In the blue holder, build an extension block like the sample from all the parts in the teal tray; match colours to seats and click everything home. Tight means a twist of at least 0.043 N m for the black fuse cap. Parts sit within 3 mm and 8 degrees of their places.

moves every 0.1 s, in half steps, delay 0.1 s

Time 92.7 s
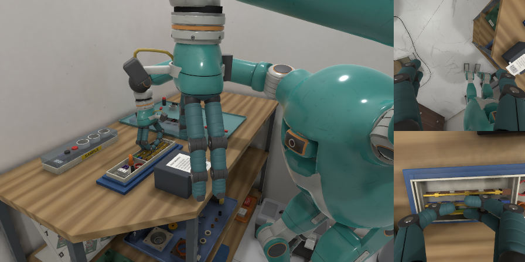C525 R466607446516598490452499412013t500484631i512515630m488514631e506543507 L500544324500600500479500598126t500575645i512426647m488426647e566506298

R519462521500480500500m500501500
R537468541503460504500m500499497
R546480551503444508500
R545490552502434510500m500499498
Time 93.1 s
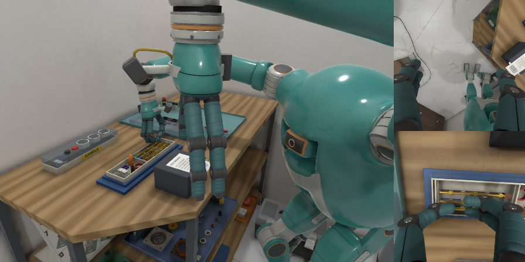C525 R470600451517598493466500406013t500484630i512514630m488516633e509540511 L500544324500600500479500598126t500575645i512426647m488426647e566506298

R545496552502430510500e539482547
R545496552500430509500
R548494551500430509500
R547496553497430510500
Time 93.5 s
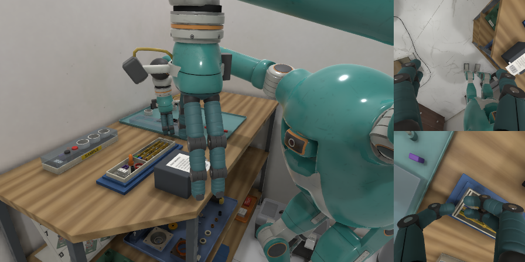C525 R480599462510599501516500401013t500484630i512514630m488515631e517537522 L500544324500600500479500598126t500575645i512426647m488426647e566505298

R547496553495428509500
R547498553496430507500
R543502551495438506500
R541508548495450504500
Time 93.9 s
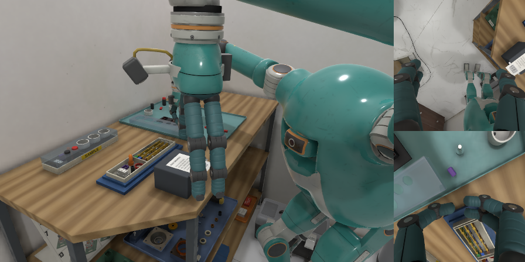C525 R490598474502600502563500423013t500484630i512514630m488515631e531534533 L500544324500600500479500598126t500575645i512426647m488426647e566506298

R528518532497470501500
R512526515
R503520504500498500500
hold
